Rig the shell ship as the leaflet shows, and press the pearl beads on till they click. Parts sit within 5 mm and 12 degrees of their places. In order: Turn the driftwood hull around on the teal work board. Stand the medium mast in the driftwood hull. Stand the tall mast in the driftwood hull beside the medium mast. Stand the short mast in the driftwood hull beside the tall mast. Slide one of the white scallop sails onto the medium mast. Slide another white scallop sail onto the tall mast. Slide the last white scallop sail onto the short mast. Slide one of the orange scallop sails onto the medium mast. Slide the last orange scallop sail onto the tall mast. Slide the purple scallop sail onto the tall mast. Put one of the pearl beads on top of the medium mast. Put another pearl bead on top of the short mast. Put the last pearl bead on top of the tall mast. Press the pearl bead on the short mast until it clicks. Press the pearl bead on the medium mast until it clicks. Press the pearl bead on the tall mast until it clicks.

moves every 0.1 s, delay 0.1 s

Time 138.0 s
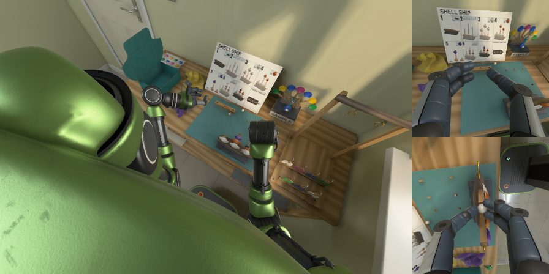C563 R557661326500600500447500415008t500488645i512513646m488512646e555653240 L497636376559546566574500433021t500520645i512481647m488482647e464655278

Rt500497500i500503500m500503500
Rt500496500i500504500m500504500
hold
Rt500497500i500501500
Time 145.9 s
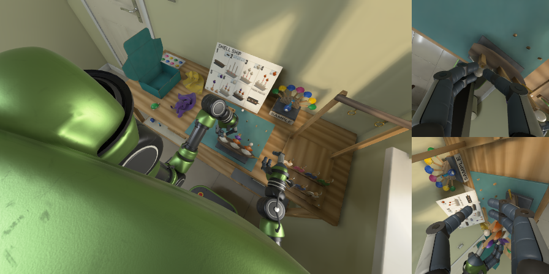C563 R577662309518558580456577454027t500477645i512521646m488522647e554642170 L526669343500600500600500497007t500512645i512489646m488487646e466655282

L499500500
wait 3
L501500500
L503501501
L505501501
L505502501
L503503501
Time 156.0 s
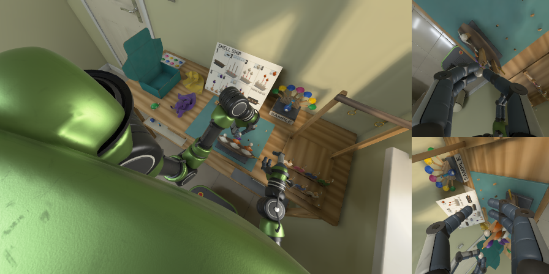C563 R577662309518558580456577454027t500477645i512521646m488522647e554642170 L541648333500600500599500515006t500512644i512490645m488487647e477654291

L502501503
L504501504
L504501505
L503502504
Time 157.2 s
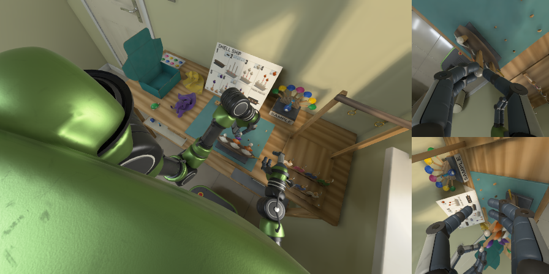C563 R577662309518558580456577454027t500477645i512521646m488522647e554642170 L543651335500600500599500514007t500512644i512490646m488487646e477654291

Lt500496499i500503499m500504498
Lt500499500i500501500m500501500
Lt500501500i500499500m500499500
Lt500502500i500497500m500497500
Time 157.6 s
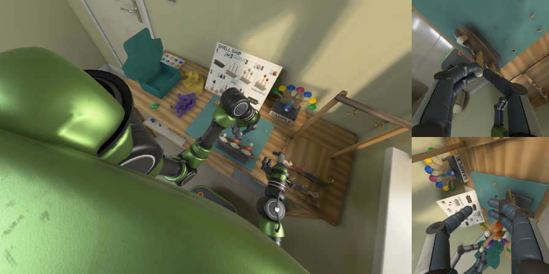C563 R577662309518558580456577454027t500477645i512521646m488522647e554642170 L543651335500600500599500514007t500513645i512489646m488487646e477654290

Lt500503500i500496500m500496500
Lt500504500i500496500m500496500
Lt500503500i500497500
Lt500502500i500497500
L499497500t500505500i500494501m500496500
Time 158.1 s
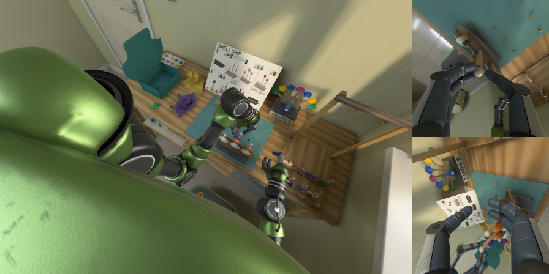C563 R577662309518558580456577454027t500477645i512521646m488522647e554642170 L543651335500600500599500514017t500517645i512485646m488482647e477654290

L498489500m500497500
L496485501500499500500t500507501i500493501m500495500
L490488505500496500500t500513500i500486500m500488500
L485497509500493500500t500520500i500479500m500480500
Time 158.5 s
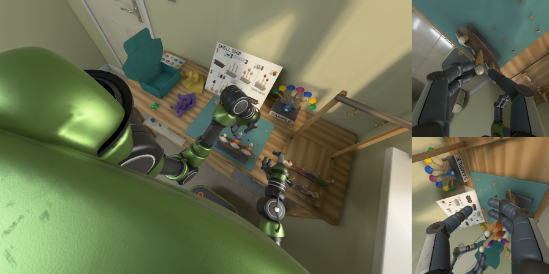C563 R577662309518558580456577454027t500477645i512521646m488522647e554642170 L542648335500600500599500515029t500524645i512478647m488477647e478653292

L480507511500491500500t500525500i500475500m500475500
L479513511500491500500t500527500i500473500m500473500
L480518510500491500500t500521500i500479500m500478500
L483522509500490500500i500487499m500487499
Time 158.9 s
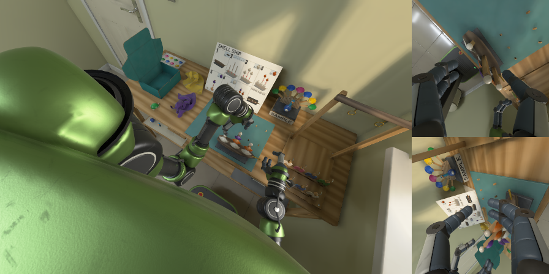C563 R577662309518558580456577454027t500477645i512521646m488522647e554642170 L536651339500600500597500525088t500553646i512448647m488449647e475654290

L487526507501490500500
L489528506501490500500
L490529505501490500500
L491529505500490500500
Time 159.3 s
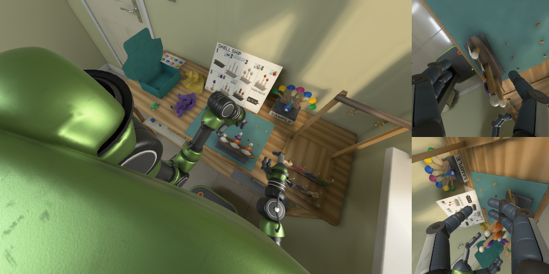C563 R577662309518558580456577454027t500477645i512521646m488522647e554642170 L531660342500600500593500536104t500561646i512440647m488440647e469655285

L492529504500490500500
L493530504500492500500
L494534502500495500500
L496537501
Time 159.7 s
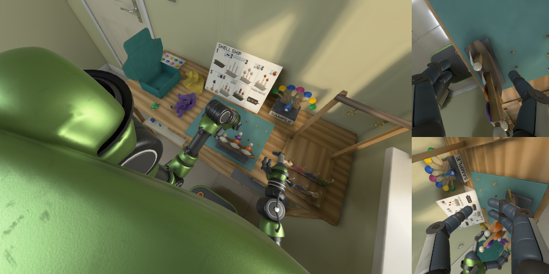C563 R577662309518558580456577454027t500477645i512521646m488522647e554642170 L529670343500600500589500546104t500561646i512440647m488440646e464655279

L498539500501499500500
L499538500
L499532500
L499524500
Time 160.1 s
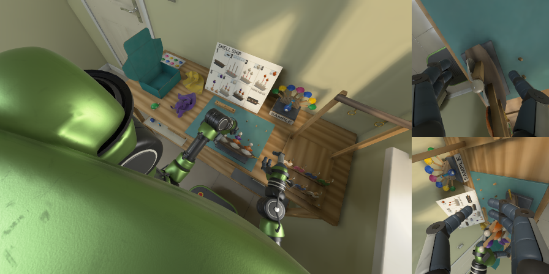C563 R577662309518558580456577454027t500477645i512521646m488522647e554642170 L528683344500600500588500548104t500561646i512440647m488440646e460655274

hold
L500505499
hold
hold
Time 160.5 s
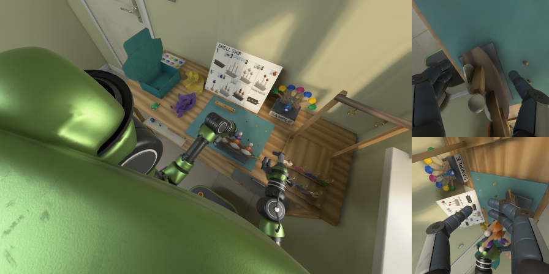C563 R577662309518558580456577454027t500477645i512521646m488522647e554642170 L528688344500600500588500547104t500561646i512440647m488440646e458655272

hold
L498507499
L496514498
L496519497
L497518497
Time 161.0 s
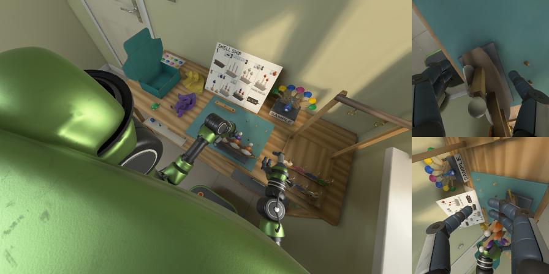C563 R577662309518558580456577454027t500477645i512521646m488522647e554642170 L528690343500600500588500548104t500561646i512440647m488440646e457655271

L498516498
L499514499
L499513500
L499516499
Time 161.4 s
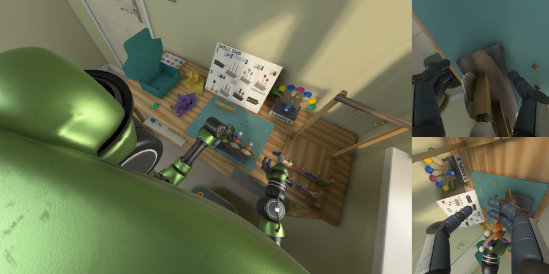C563 R577662309518557580456577454027t500477645i512521646m488522647e554642171 L527695343500600501588499547104t500561646i512440647m488440646e456655270

L498516499
hold
hold
hold
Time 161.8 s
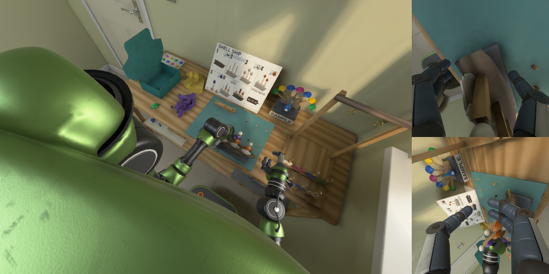C563 R577662310518557580456577454027t500477645i512521646m488522647e554642172 L528696344501600502588498547104t500561646i512440647m488440646e456655271

L498509499
L498502499
L498493499
L499484500
L499480500
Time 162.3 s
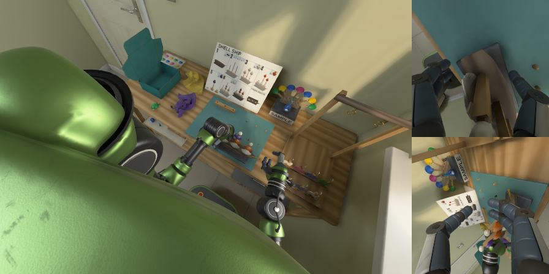C563 R577662309518557580456577454027t500477645i512521646m488522647e554642171 L527695343500600501588499547104t500561646i512440647m488440646e456655270

L500481499
L499488499
hold
hold
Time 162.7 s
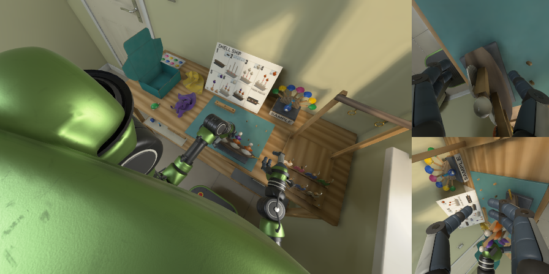C563 R577662309518557580456577454027t500477645i512521646m488522647e554642171 L527689343500600501588500547104t500561646i512440647m488440646e457655271

hold
R496499504495500501500t500495500i500505500m500505500 L498496503500500496500
R492497507490501503500t500487500i500513500m500513500 L496492506501500493500
R488496511485500504500t500480500i500521500m500520500 L494489510502500490500
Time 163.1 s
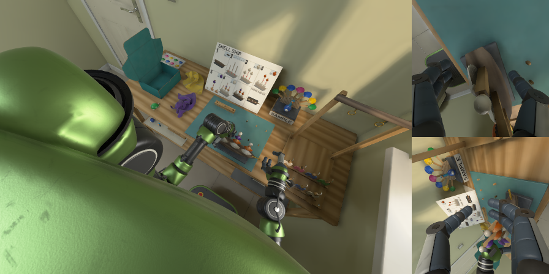C563 R577662309518558579456577453029t500476645i512522646m488523647e554642171 L527688343501600500588499547104t500561646i512440647m488440646e457655271

R484496514479500505500t500481500i500519500m500519500 L491487513503500487500
R480496517473499506500t500488500i500513500 L489484516503500483500
R476495520469499508500 L488481519503500480500
R474495520467498508500 L488480520503500479500
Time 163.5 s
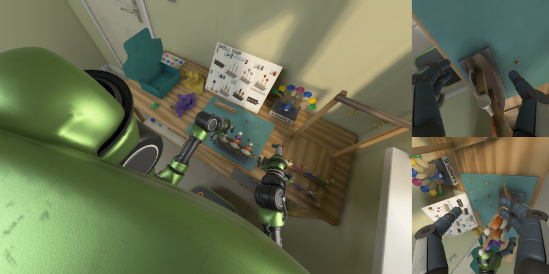C563 R572661314515575564451562439071t500455645i512543647m488543647e558648183 L524684347516599503587485547104t500561646i512440647m488440646e456654267

R474495521467499508500 L488479520504500479500
R475496520467499508500 L487480520504500479500
R477497519468500508500 L487480519504500479500
R480500517469499508500 L488480519504500479500
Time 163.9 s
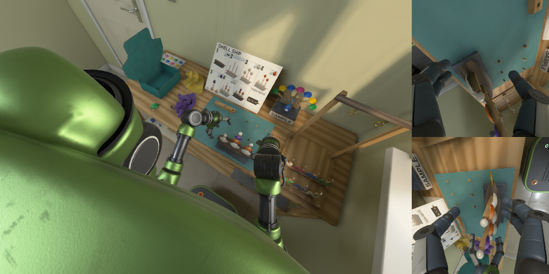C563 R563660320507595531448530420074t500454645i512545647m488545647e557655214 L521677354540591508580461546104t500561646i512440647m488440646e458654262

R484508513477500506500 L488480519504500479500
R489518508486500503500 L488480519504500479500
R494529503 L488480519504500479500
R498536500 L489480518504500479500
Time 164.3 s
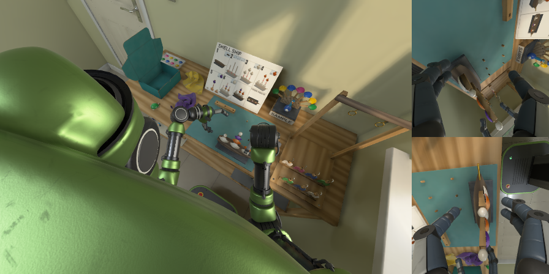C563 R557663324500600502448502415074t500454645i512545647m488545647e555654236 L517670361561578512568440543104t500561646i512440647m488440646e462654262

R500535499 L490481517504500481500
R500529499500500501500 L492484514503500484500
R500518499 L494489510502500490500
hold
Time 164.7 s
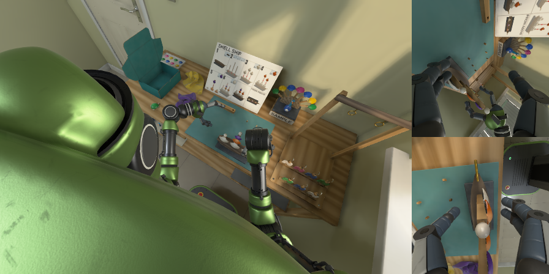C563 R556674325500600500448500415074t500454645i512545647m488545647e556655232 L514663368578561515552424540104t500561646i512440646m488440646e464655267

hold
hold
hold
hold
hold
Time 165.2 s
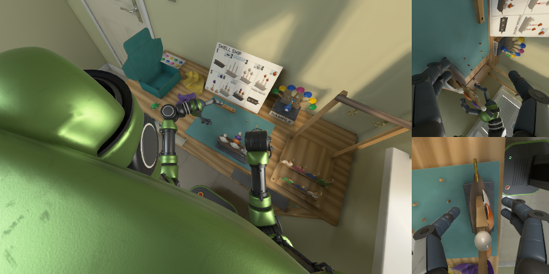C563 R556676325500600500448500415074t500454645i512545647m488545647e556655231 L513662369580558516549422539104t500561646i512440647m488440646e464655268

L501500498
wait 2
L501499498
hold
L500499499500500499500
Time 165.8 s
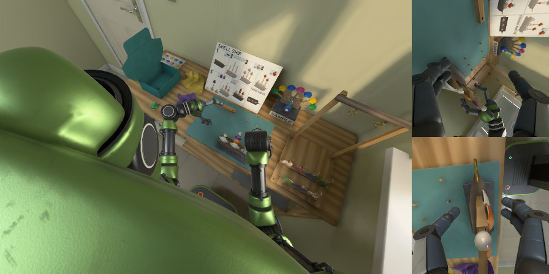C563 R556676325500600500448500415074t500454645i512545647m488545647e556655231 L513662369580558516549422539104t500561646i512440646m488440646e464655267

R500500499
R500507497
R499514496
R498519495
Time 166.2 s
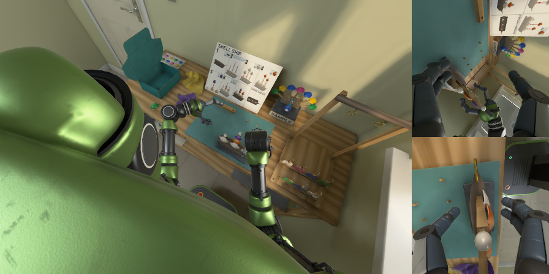C563 R556677325500600500448500415074t500454645i512545647m488545647e556655231 L513662369581557516548422539104t500561646i512440646m488440646e464655267

R498518496
R500515499
R502513501
R502513503
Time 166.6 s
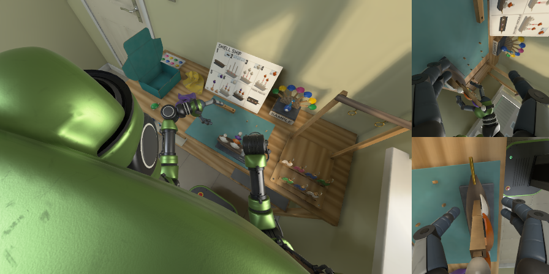C563 R556683324500600500448500415074t500454645i512545647m488545647e556655228 L513662369581557516548422539104t500561646i512440647m488440646e464655268

R502516501
R502516500
R502515498 L501500500
R501515497
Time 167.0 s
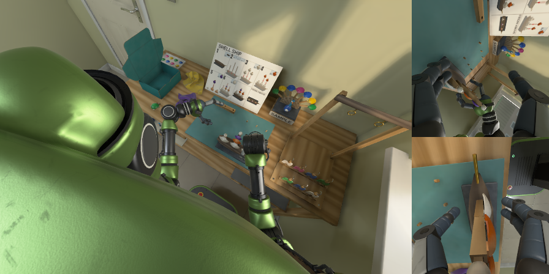C563 R557684326500600502448501415074t500454645i512545647m488545647e557655229 L513662369581557516548421539104t500561646i512440647m488440646e465655268

hold
hold
R501512497
R502508498
R502505499
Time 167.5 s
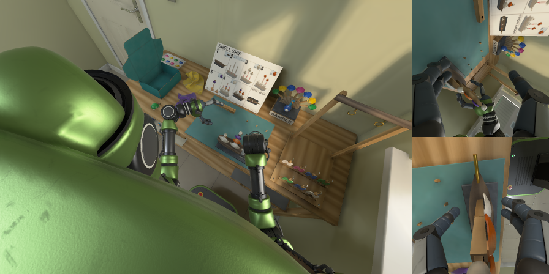C563 R557684326500600502448501415074t500454645i512545647m488545647e557655229 L513662369581557516548422539104t500561646i512440646m488440646e465655268

R503503500
R503502501
R503501502
hold
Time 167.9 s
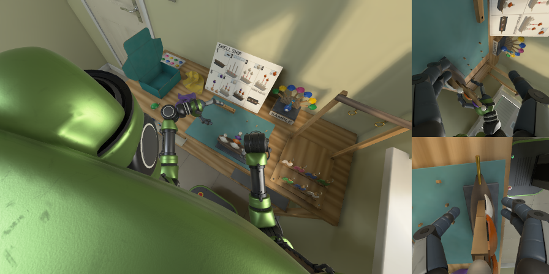C563 R558683326500600500448500415074t500454645i512545647m488545647e556655230 L513662369581557516548422539104t500561646i512440646m488440646e464655268

hold
R499501497
R498501495
R497500494
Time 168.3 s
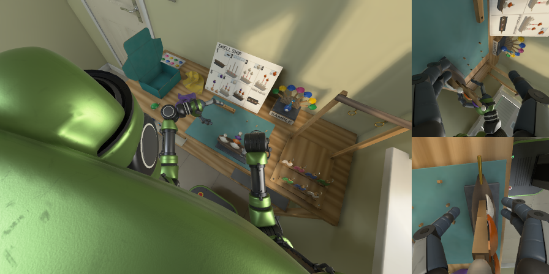C563 R558683327499600500448500415074t500454645i512545647m488545647e556655230 L513662369581557516548422539104t500561646i512440646m488440646e464655268

R497498495
R498494496
R499490498
R500484499
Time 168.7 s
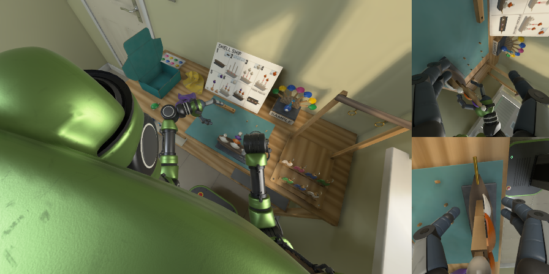C563 R557682325500600500448500415074t500454645i512545647m488545647e556655229 L513662369581557516548422539104t500561646i512440646m488440646e464655268

R500481499
R500486499
R500492499
hold
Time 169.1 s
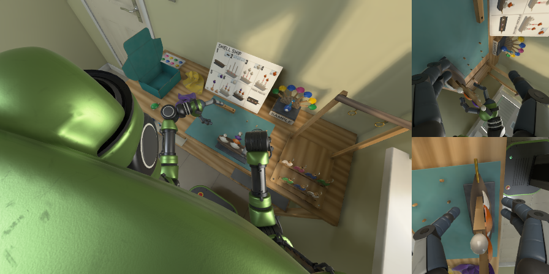C563 R557677325500600500448500415074t500454645i512545647m488545647e556655231 L513662369581557516548422539104t500561646i512440646m488440646e464655267

hold
hold
R495496502t500504500i500496500m500496500
R489492506t500505500i500495500m500495500
R481487512t500505500i500495500m500495500
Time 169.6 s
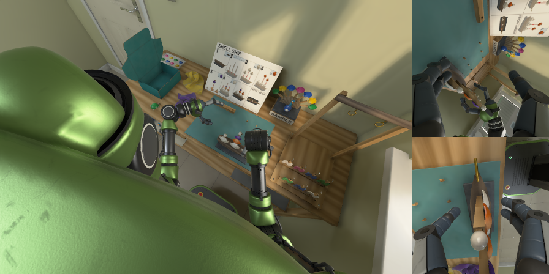C563 R556676326500600500448500415071t500455645i512544647m488544647e556655231 L513662369581557516548422539104t500561646i512440646m488440646e464655267

R477484515t500501500i500499500m500499500
R474482516t500504500i500497500m500497500
R475481516t500503500
R478484513t500503500
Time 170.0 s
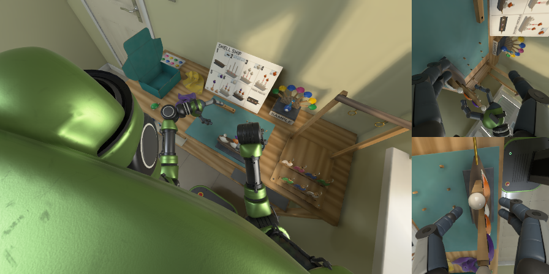C563 R548671331500600500448500415063t500460646i512540647m488540647e554653238 L513662369581557516548422539104t500561646i512440646m488440646e464655267

R483488509t500501500i500499500m500499500
R490493505i500499500
hold
hold
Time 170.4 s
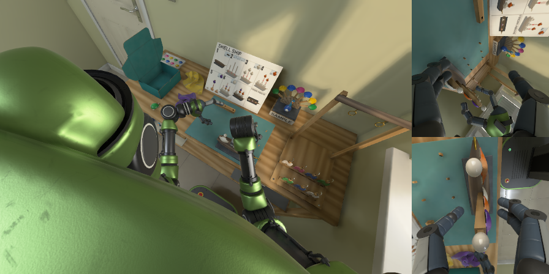C563 R543667334500600500448500415060t500461646i512539647m488539647e551652245 L513662369581557516548422539104t500561646i512440646m488440646e464655267

hold
R501507498
R500514497
R500519496
R499518497
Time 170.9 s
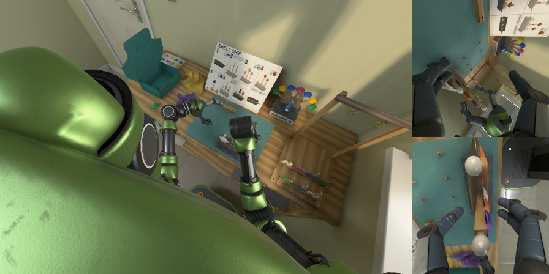C563 R543669334500600500448500415060t500461646i512538647m488539647e551652244 L513662369581557516548422539104t500561646i512440647m488440646e464655267

R500516498
R500514499
R501513500
R501516499
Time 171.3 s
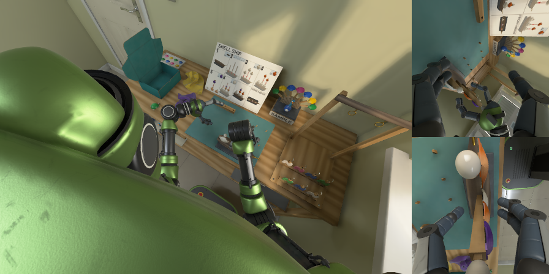C563 R542674334500600500448500415060t500461646i512538647m488539647e552653242 L513662369581557516548422539104t500561646i512440646m488440646e464655268

hold
R501515498
hold
hold
R501515497
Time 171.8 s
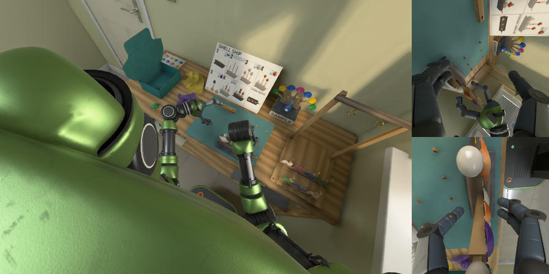C563 R543675335499600502448501415060t500461646i512538647m488539647e552653243 L513662369581557516548422539104t500561646i512440646m488440646e464655268

R501514497
R501511497
R502507498
R503504500
R503503502
R503502503
R503501502
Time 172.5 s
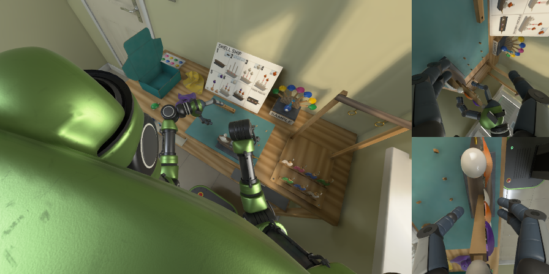C563 R543674335499600501448500415060t500461646i512538647m488539647e552652243 L513662369581557516548422539104t500561646i512440646m488440646e464655268

R503501501
hold
R500501497
R498501495
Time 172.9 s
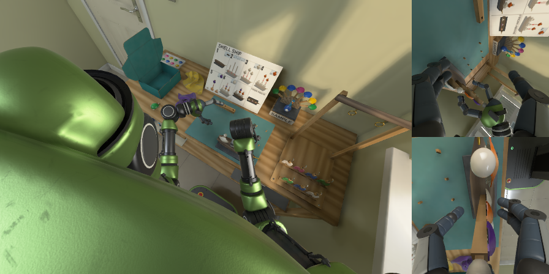C563 R544674336499600500448500415060t500461646i512538647m488539647e552652244 L513662369581557516548422539104t500561646i512440647m488440646e464655268

R497501494
R497500494
R498499495
R498496496
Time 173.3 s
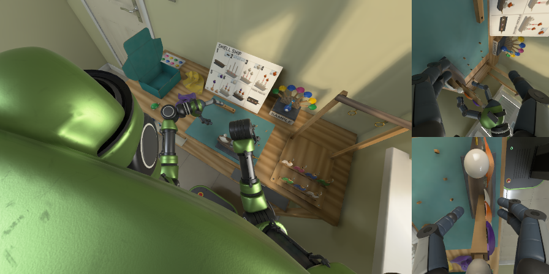C563 R543674335499600500448500415060t500461646i512538647m488539647e552652243 L513662369581557516548422539104t500561646i512440646m488440646e464655267

R499492497
R500488498
R500484499
R500484499
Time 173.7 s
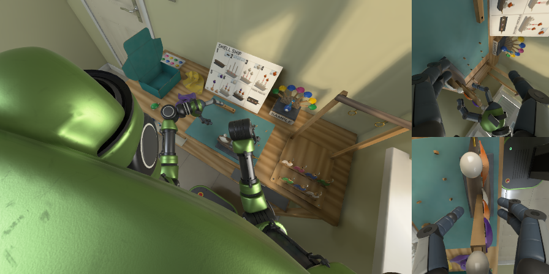C563 R542672334500600500448500415060t500461646i512538647m488539647e551652243 L513662369581557516548422539104t500561646i512440647m488440646e464655267

R500488499
hold
hold
hold
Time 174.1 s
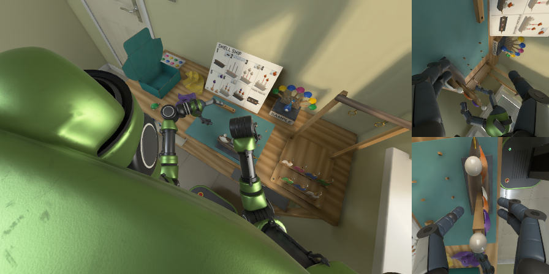C563 R542668334500600500448500415060t500461646i512538647m488539647e551652245 L513662369581557516548422539104t500561646i512440647m488440646e464655267

R507498493506500498500
R514497487511500497500
R521497481517500496500
R524496478519500495500
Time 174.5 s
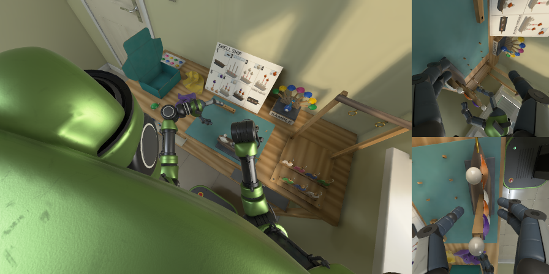C563 R545667332502600508448507415060t500461646i512538647m488539647e552653240 L513662368581557515548422539104t500561646i512440647m488440646e464655267

R526496477521500495500
R526495477521500495500
R526496477521500495500
R526496477521500495500
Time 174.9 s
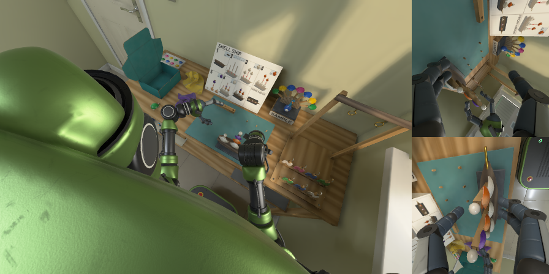C563 R554666326507595532449530420060t500461646i512538647m488539647e557655220 L513662369581557516548422539104t500561646i512440647m488440646e464655268

R526496477521501495500
R526496477521501494500
R526496477521501494500
R526497478521500494500
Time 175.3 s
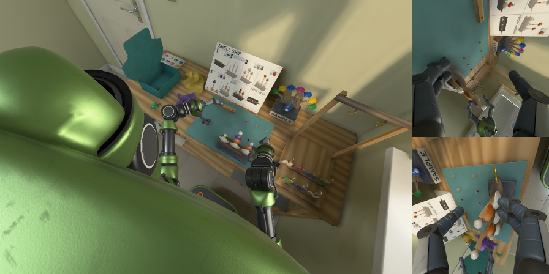C563 R564664319512583554450552431060t500461646i512538647m488539647e561653198 L513662369581557516548422539104t500561646i512440647m488440646e464655268

R526496478522500495500
R524496478521500495500
R521497480519500495500
R517498484515499496500
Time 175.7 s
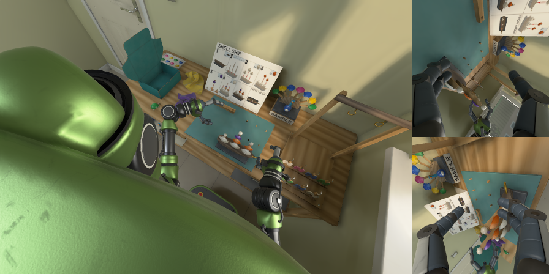C563 R573662312517566573454571447060t500461646i512538647m488539647e559646178 L513662369581557516548422539104t500561646i512440647m488440646e464655268

R510500490510499497500
hold
hold
hold
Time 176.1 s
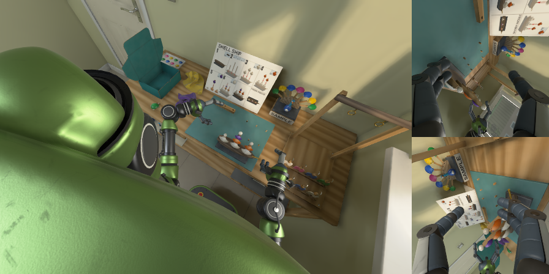C563 R577662309518557580456578454060t500461646i512538647m488539647e555641170 L513662369581557516548422539104t500561646i512440647m488440646e464655268

hold
hold
hold
hold
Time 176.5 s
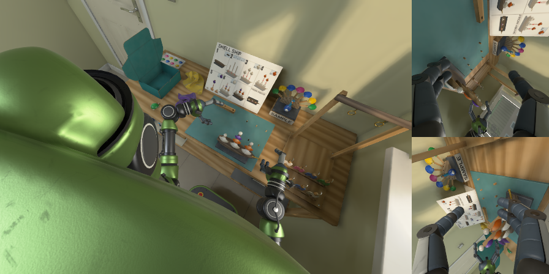C563 R577662309518557580456578455060t500461646i512538647m488539647e554641170 L513662369581557516548422539104t500561646i512440647m488440646e464655268

hold
hold
hold
hold
